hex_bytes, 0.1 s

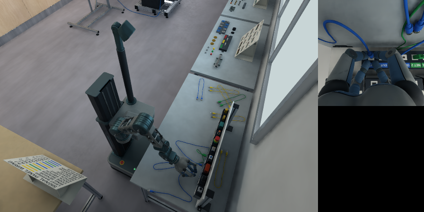R 220 1311 395, 73 59 -35, 68 -57 46, 17, tips 0 -19 158, 22 0 158, 0 17 156, -15 0 156. Base. Camera 1385, -1 81 59, 100 1 0

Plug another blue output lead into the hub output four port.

800800800800800800EAC800800800800800800800800800800800800800800800
